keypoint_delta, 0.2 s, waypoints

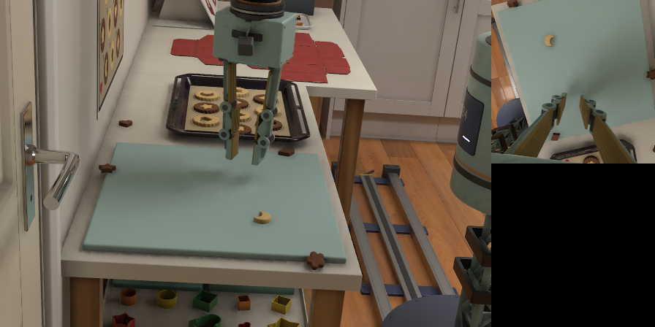R 39 530 1338, 0 100 2, -94 -1 34, 37. Camera 1399, 3 39 92, 100 -7 0

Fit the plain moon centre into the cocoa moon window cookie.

R527503357499501494500501496
